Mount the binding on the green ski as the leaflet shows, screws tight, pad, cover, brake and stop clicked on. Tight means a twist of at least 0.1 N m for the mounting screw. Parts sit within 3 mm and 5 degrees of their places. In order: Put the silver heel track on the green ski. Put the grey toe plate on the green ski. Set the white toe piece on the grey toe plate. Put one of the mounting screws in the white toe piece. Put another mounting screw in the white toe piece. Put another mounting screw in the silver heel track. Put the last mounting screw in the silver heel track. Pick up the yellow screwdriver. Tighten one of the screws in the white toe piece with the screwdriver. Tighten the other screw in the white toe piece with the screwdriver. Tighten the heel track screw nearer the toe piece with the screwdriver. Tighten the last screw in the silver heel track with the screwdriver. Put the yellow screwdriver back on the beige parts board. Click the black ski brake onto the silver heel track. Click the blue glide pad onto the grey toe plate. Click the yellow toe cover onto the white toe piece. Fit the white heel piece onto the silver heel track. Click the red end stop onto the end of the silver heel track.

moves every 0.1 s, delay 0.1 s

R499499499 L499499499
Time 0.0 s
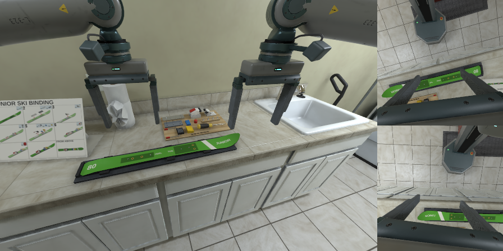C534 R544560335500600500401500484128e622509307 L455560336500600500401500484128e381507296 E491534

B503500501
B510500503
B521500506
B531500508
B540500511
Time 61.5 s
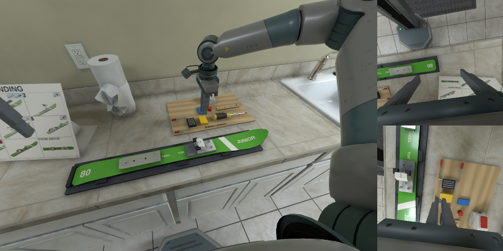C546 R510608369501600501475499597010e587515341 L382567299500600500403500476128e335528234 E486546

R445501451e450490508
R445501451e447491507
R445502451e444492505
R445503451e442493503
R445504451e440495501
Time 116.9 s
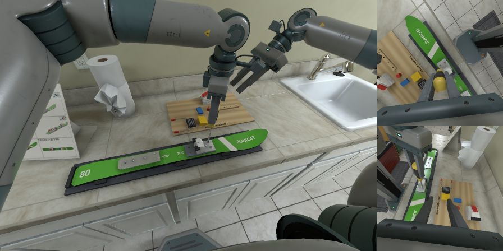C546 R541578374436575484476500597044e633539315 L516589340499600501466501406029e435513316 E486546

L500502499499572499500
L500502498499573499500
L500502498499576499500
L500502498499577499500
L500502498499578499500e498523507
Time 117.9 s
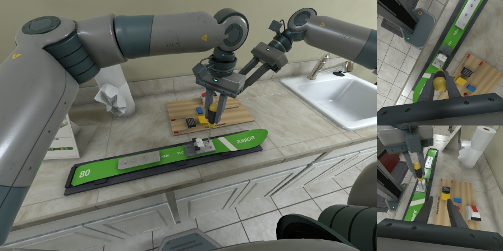C546 R541578374436575484476500597044e633539315 L517588339500600501421500561029e434526321 E486546

hold
hold
L500499499
L500497499499498500500
L500495499499478499500
L499494498499455499500
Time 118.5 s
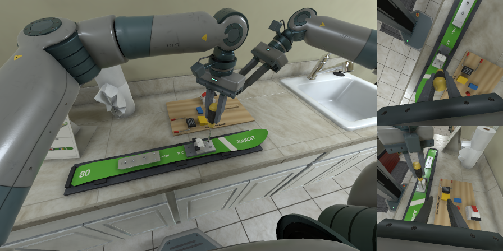C546 R541578374436575484476500597044e633539315 L517588339500600500424500565029e434527321 E486546

L499495498500436499500
L498496499500427500500e501483495
L499498499500425500500e502480494
L499499499500424500500
L499499499500424500500
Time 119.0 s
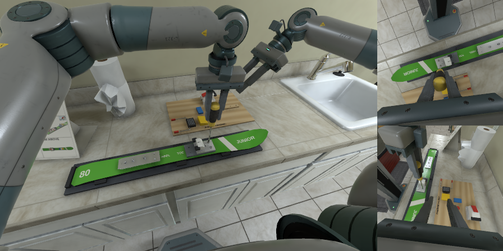C546 R541578374436575484476500597044e633539315 L517587339500600500400500493029e434521319 E486546

L499499499500424500500
L499498499500423499500e504479492
L499498499500422500500
L499498498500421500500
L499499498500420500500
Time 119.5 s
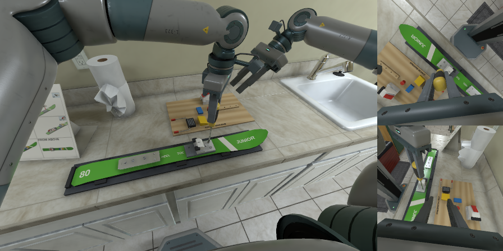C546 R541578374436575484476500597044e633539315 L517587340500600500469500405029e434512316 E486546

L499499498501420500500e510475487
L498499498501420500500
L498498498500420500500
L499498498500420500500e516473484
L499498499500420500500
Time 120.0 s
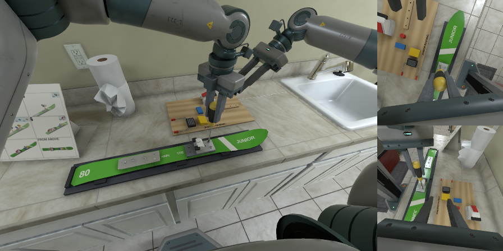C546 R541578374436575484476500597044e633539315 L516587339500600500572500431029e438502311 E486546

L499499499500420500500
L499499499500420500500
L499499498500420500500
L499501498500420501500e528476479
L499504498500420501500
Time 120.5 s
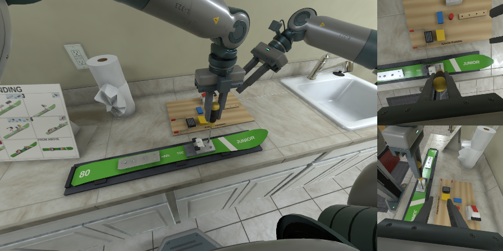C546 R541578374436575484476500597044e633539315 L516587339500600499593500535029e445491303 E486546

L499505499500451501500e514495494
L499504499500499500500e495513511
R499499499 L499502499500544500500e480527523
L498502499499569499500
L498502499499578499500
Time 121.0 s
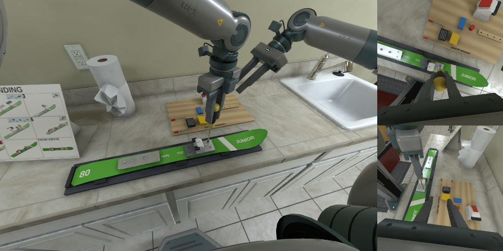C546 R541578374436575484476500597044e633539316 L516589339498600500581501558029e448488301 E486546

L498502499499581499500
L499502499500581499500
L499502499500581499500e484532520
L499502499500581499500
L499502500499581499500
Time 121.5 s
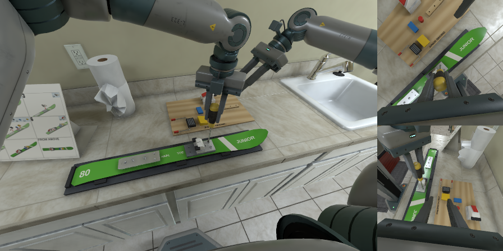C546 R541578374436575484476500597044e633539316 L516588339499600501589502454029e440499309 E486546

L500502500499581499500
L500502500499581499500e490532516
L500502499499581499500
L500502499499581498500
L500502499499572498500
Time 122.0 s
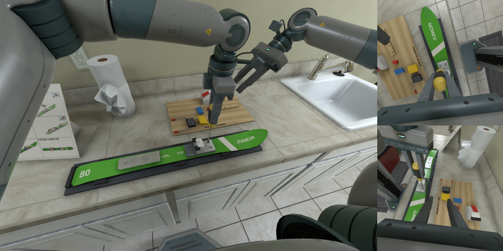C546 R541578374436575484476500597044e633539315 L516589339499600501497501400029e436510315 E486546

L500502499499558498500
L500502499499545498500
L500502498499538498500
L500502498499536499500
L500502498499535499500e498512504
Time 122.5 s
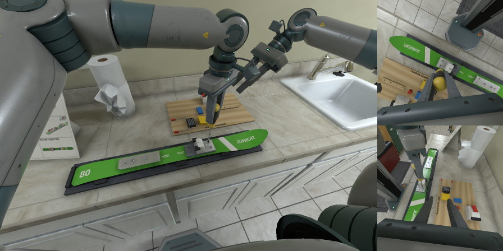C546 R541578374436575484476500597044e633539315 L516589340500600501431500428029e434518318 E486546

L500502499499534499500
L500502499499534499500
L500502498499534499500
L500502498499534499500e499507502
L500502498499534499500
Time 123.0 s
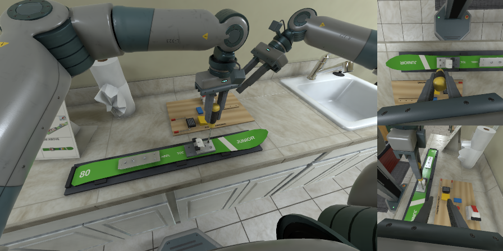C546 R541578374436575484476500597044e633539315 L517589340500600501407500463029e434521319 E486546

L500502498499535499500
L500502498499535499500
L500502498499535499500
L499502498499530499500
L499502498499524499500
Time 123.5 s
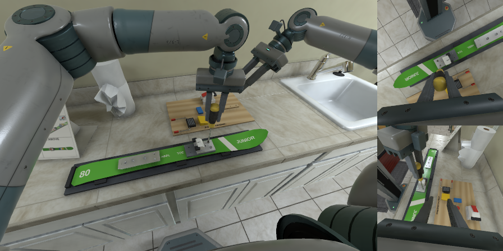C546 R541578374436575484476500597044e633539315 L517589340500600501401499513029e434522320 E486546

L499502498499518499500
L499499499500497500500
hold
hold
hold
